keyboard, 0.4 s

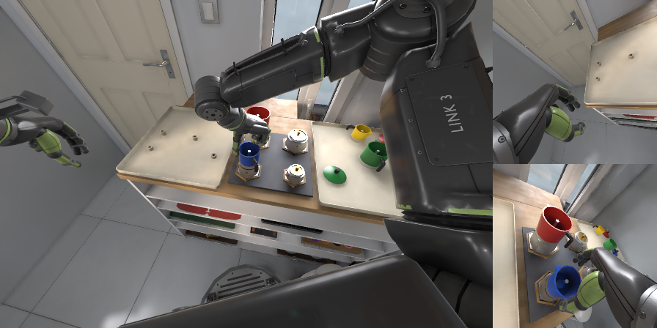R 12 360 371, 1 100 0, 80 -1 60, 85, tips 15 -3 124, 24 96 125, 6 97 125, -10 41 62, -22 40 56. L -412 297 270, 1 100 1, 36 1 -93, 31, tips 16 -24 124, 23 -69 125, 6 -70 125, -10 -40 66, -21 -39 59. Base. Camera 502, 0 77 64, 100 0 0

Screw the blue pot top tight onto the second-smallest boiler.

R> w2 q38 x1 ring 0 0 2 little 0 0 2 L> x1
